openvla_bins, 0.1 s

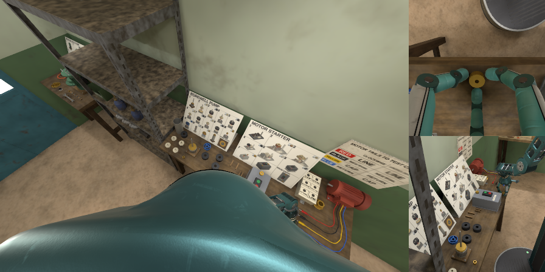R 406 472 780, 0 52 85, -45 -76 46, 32, tips 0 -24 152, 21 12 152, -21 12 152. Base. Camera 926, 0 -52 -85

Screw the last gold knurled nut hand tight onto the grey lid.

128 128 128 128 128 128 40 128 128 128 128 127 128 128 128 128 128 128 128
